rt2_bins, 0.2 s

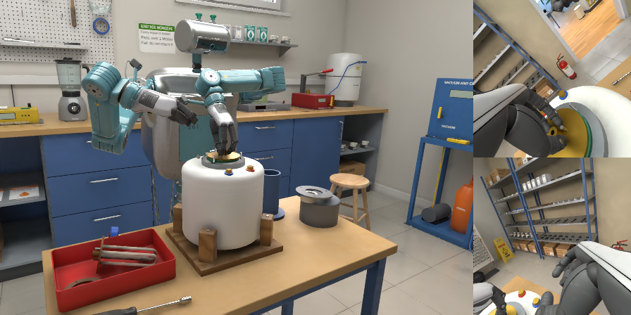R 593 -249 1109, -21 79 -57, 96 26 1, 16, tips 17 25 106, 17 69 108, 6 44 74. L 521 -112 1008, 5 1 -100, -100 -6 -5, 14, tips 15 -30 124, 23 -58 125, 1 -61 124. Base. Camera 1374 -579 1243, -83 50 -26, 51 86 3

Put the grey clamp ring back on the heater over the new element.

0 128 128 128 128 128 128 212 128 128 128 128 128 128 128 128 128 128 128 128 128 128 128 193 128 131 129 128 121 128 131 125 129 128 128 128
